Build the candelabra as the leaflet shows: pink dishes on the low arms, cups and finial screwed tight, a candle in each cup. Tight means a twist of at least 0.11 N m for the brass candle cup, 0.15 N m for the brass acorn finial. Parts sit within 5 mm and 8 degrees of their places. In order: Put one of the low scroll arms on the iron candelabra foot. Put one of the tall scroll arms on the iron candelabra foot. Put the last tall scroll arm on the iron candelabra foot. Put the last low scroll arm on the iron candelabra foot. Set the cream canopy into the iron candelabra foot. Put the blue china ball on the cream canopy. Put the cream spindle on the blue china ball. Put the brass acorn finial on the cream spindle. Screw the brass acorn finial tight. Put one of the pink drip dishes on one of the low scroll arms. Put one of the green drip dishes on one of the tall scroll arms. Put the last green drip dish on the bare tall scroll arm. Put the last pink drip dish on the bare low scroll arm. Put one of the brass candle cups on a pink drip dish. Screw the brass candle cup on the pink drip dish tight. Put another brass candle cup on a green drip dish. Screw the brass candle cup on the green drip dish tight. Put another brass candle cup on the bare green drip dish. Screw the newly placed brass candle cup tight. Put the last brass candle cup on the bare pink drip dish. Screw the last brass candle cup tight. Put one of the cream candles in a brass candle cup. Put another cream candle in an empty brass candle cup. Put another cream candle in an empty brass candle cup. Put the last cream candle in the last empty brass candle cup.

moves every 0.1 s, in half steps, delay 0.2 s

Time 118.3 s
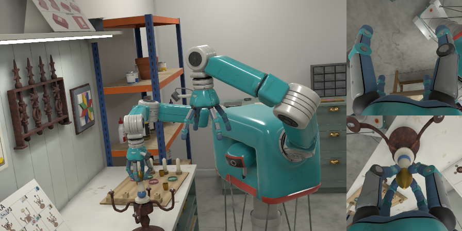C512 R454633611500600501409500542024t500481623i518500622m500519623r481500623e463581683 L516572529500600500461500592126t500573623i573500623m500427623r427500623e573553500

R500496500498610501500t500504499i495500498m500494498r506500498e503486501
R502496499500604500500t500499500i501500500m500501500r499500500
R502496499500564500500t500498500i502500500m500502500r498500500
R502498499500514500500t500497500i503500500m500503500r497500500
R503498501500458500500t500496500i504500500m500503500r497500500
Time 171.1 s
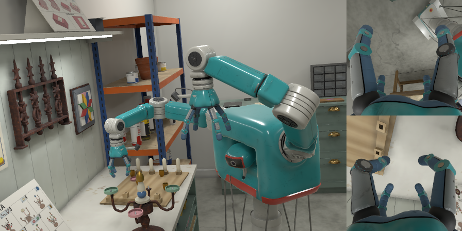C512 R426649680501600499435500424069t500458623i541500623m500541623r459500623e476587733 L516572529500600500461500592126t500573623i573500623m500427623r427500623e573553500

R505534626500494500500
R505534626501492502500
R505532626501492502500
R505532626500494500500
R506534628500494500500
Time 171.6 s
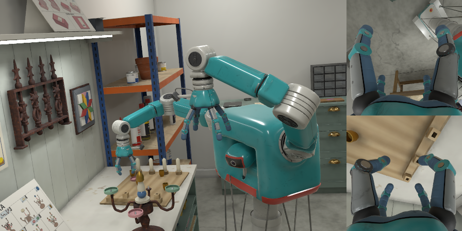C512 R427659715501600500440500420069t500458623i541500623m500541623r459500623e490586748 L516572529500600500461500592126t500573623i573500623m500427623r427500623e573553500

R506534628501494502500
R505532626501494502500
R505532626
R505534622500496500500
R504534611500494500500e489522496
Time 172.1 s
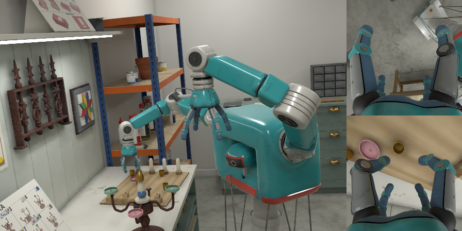C512 R428669750500600500444500417069t500458623i541500623m500541623r459500623e496588753 L516572529500600500461500592126t500573623i573500623m500427623r427500623e573553500

R503536576501496502500e484524494
R500536538
R502526514
hold
hold
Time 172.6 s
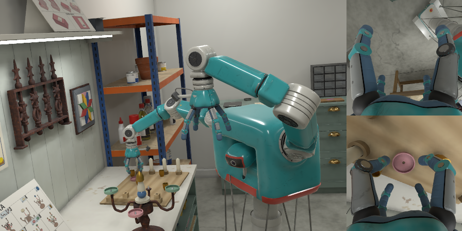C512 R429679768500600500446500416069t500458623i541500623m500541623r459500623e494593752 L516572529500600500461500592126t500573623i573500623m500427623r427500623e573553500

hold
hold
hold
R499496498
hold
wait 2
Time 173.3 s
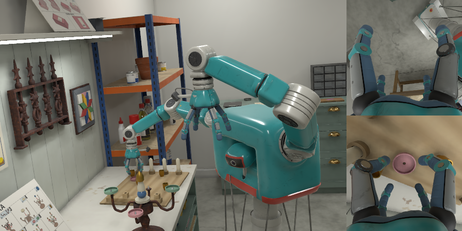C512 R429679767500600500446500416069t500458623i541500623m500541623r459500623e493594752 L516572529500600500461500592126t500573623i573500623m500427623r427500623e573553500

R503522501
R503544501t500504500i496500500m500496500r504500500
R502552499t500512500i488500500m500488500r512500500
R500544500
R501524502t500504499i494500499m500494499r506500499
Rt500508498i488500497m500487497r512500497
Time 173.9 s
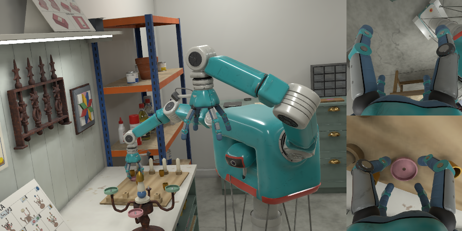C512 R429688767500600500446500416057t500465623i536500623m500536623r464500623e491600751 L516572529500600500461500592126t500573623i573500623m500427623r427500623e573553500

Rt500512496i482500494m500481493r518500494
Rt500513496i482500494m500481494r518500494
R502498499
hold
R500494500
R500474500
R502448495
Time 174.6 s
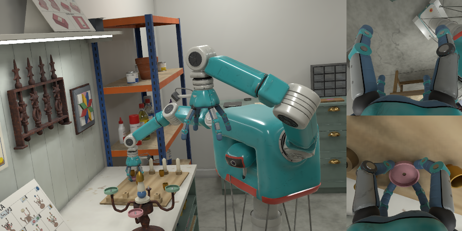C512 R429690767500600500446500416050t500468622i531500623m500532623r468500623e491601751 L516572529500600500461500592126t500573623i573500623m500427623r427500623e573553500

R508426470
R514418440
R519434411
R523456391
R523468381
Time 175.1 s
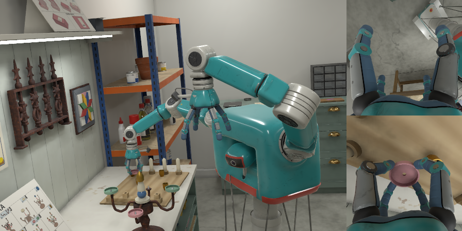C512 R430676761500600500446500416050t500468622i531500623m500532623r468500623e496590754 L516572529500600500461500592126t500573623i573500623m500427623r427500623e573553500

R522468379
R524468380499502498500
R524468380
R524468380
R523468381e473498482
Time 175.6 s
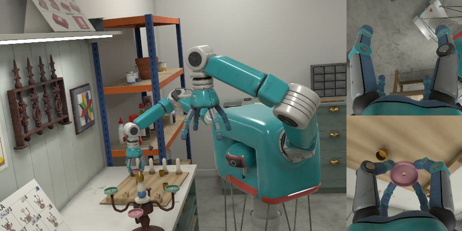C512 R436666729500600500446500416050t500468622i531500623m500532623r468500623e499584754 L516572529500600500461500592126t500573623i573500623m500427623r427500623e573553500

R523468381498502501500
R523466381
R523468382499502498500
R523468382
R523468381e444506443
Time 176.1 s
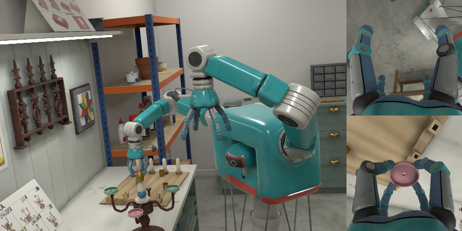C512 R443657693499600500445500417050t500468622i531500623m500532623r468500623e488585746 L516572529500600500461500592126t500573623i573500623m500427623r427500623e573553500

R523466381500502500500
R523466381
R523468382
R523470387
R520474397
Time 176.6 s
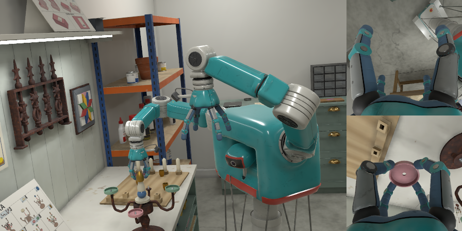C512 R448649663500600500444500417050t500468622i531500623m500532623r468500623e475587731 L516572529500600500461500592126t500573623i573500623m500427623r427500623e573553500

R514492427
R509510458
R506512484
hold
R503498501498500501500
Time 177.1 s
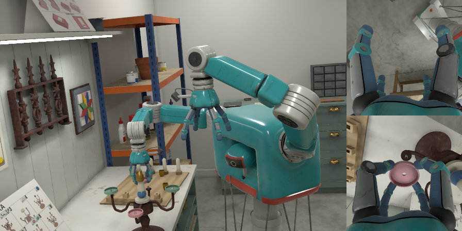C512 R453647640500600501444500417050t500468622i531500623m500532623r468500623e465589711 L516572529500600500461500592126t500573623i573500623m500427623r427500623e573553500

hold
R501498502
R505500502
R511502504497500499500
R511502504
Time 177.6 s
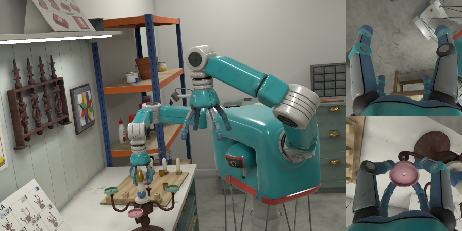C512 R453647640500600500444500417050t500468622i531500623m500532623r468500623e465589712 L516572529500600500461500592126t500573623i573500623m500427623r427500623e573553500

R511502504498500501500
R512502503496500502500
R511502504
R511502504
R511504504
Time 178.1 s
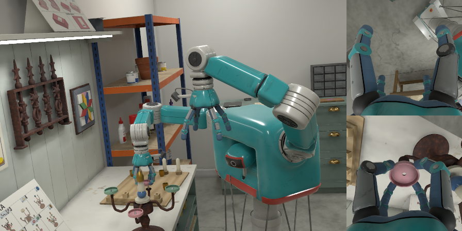C512 R456649640499600497444497417050t500468622i531500623m500532623r468500623e466590714 L516572529500600500461500592126t500573623i573500623m500427623r427500623e573553500

R511504504
R510504502
R508504503
R505504502
R503504501e500498500
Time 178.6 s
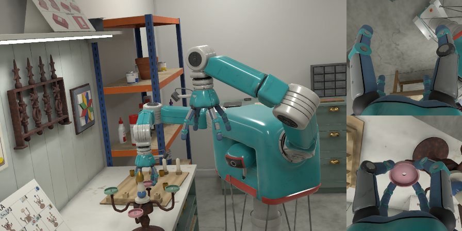C512 R458650641499600497444497417050t500468622i531500623m500532623r468500623e466591715 L516572529500600500461500592126t500573623i573500623m500427623r427500623e573553500

R502506499e499498498
R502508499
R503510501i483499494r517499494
R503508501t500508498i488499497m500487497r512499497
Rt500502499i496500499m500496499r504500499
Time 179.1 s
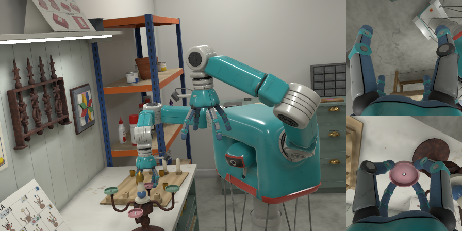C512 R458653641499600497444497417050t500468622i531500623m500532623r468500623e466591715 L516572529500600500461500592126t500573623i573500623m500427623r427500623e573552500

Rt500499500i501500500m500501500r499500500
Rt500498500i502500500m500502500r498500500
Rt500497500i503500500m500503500r497500500
Rt500496500i503500500m500503500r497500500
Rt500497500i503500500r497500500
Ri503500500m500502500
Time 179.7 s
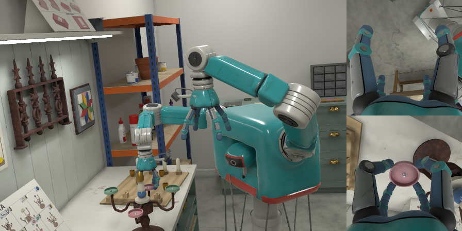C512 R459654641499600497444497417057t500465623i535500623m500535623r465500623e466592715 L516572529500600500461500592126t500573623i573500623m500427623r427500623e573552500

Rt500499500m500502500r498500500
Ri502500500
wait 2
R501474502
R500450509t500503500i496500500m500496500r504500500
R499450540t500509500i490500500m500495500
R498468574t500504500i495500500r505500500
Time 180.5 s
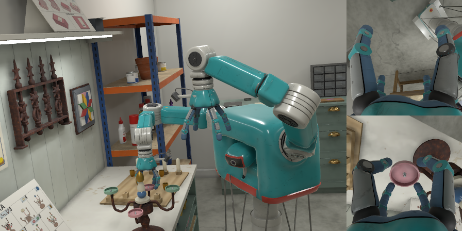C512 R458651641499600497444497417061t500463623i538500623m500538623r463500623e467589716 L516572529500600500461500592126t500573623i573500623m500427623r427500623e573552500

R497502601502500499500t500504500i495500500m500495500r505500500
R495530611t500503500i497500500m500495500r504500500
R494542614502498499500i497500500m500495500r504500500
R495544615i495500499m500495499r504500499
R498544616503498501500i499500500m500498500r502500500
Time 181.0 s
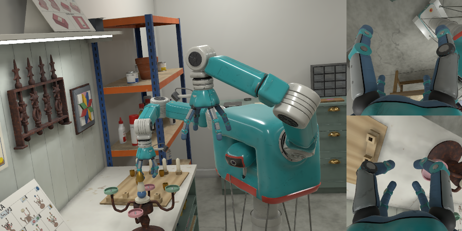C512 R457649661500600497444498417049t500469623i531500623m500532623r468500623e476587733 L516572529500600500461500592126t500573623i573500623m500427623r427500623e573552500

R502544615t500503500i494500499m500494499r506500499
R507544612t500500501i501500501m500500501r500500501
R516544612502498499500t500504500i494500499m500494499r505500499
R532544609t500499501i502500501m500502501r498500501
R547542602t500499500m500502500
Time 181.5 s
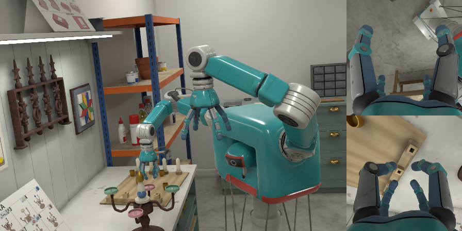C512 R457662693500600499445499417039t500473623i526500622m500526623r474500622e495583751 L516572529500600500461500592126t500573623i573500623m500427623r427500623e573552500

R560538589
R562536574503498501500i502500500
R545538547
R524536522500500500500
R508522507
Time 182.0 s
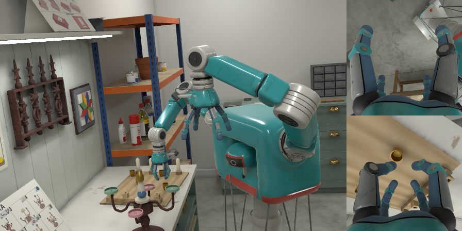C512 R471675720500600500446500416042t500472623i527500623m500528623r472500623e513574759 L516572529500600500461500592126t500573623i573500623m500427623r427500623e573552500

hold
hold
hold
R497514499
R498528501t500504500i496500500m500496500r505500500
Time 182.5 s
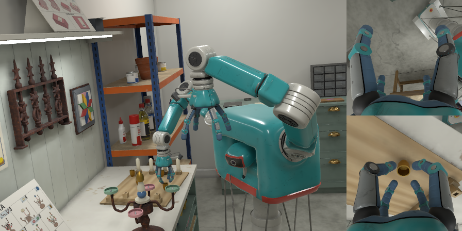C512 R473679722500600500446500416042t500472623i528500623m500528623r472500623e512575759 L516572529500600500461500592126t500573623i573500623m500427623r427500623e573552500

R499530503t500512500i488500500m500488500r512500500
R501526502t500512500r512500500
R502514499t500503499i495500499m500495499r505500498
Rt500506496i490500495m500490495r511500494
Rt500512493i483500490m500482490r519500489
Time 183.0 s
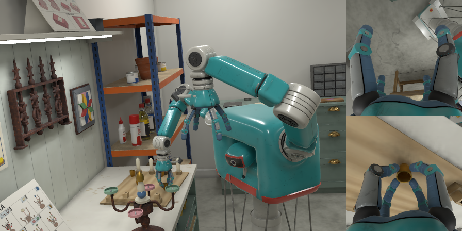C512 R472685722500600500446500416026t500480623i520500623m500521623r480500624e508579758 L516572529500600500461500592126t500573623i573500623m500427623r427500623e573552500

Rt500515493i479500489m500479489r521500489
hold
hold
R499470498500496500500i481500490
R494444492500490500500
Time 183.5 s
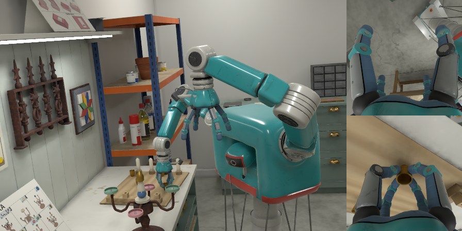C512 R472686722500600500446500416023t500482622i518500622m500518622r482500622e508580758 L516572529500600500461500592126t500573623i573500623m500427623r427500623e573552500

R473434462500476500500
R450436428500462500500
R435440411500452500500
R432442404500446500500e429532467
R431442402500442500500
